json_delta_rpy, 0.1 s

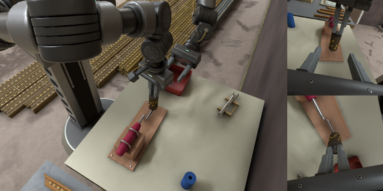R 446 26 131, 0 0 -100, -100 3 0, 11. L 444 139 130, 2 -94 -34, -100 -2 0, 60. Base. Camera 704 -338 682, -40 47 -79, 77 64 0

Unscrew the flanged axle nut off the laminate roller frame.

{"right": {"rotation": {"roll": 0.0, "pitch": 0.1, "yaw": 12.4}, "grip": 0.00}}
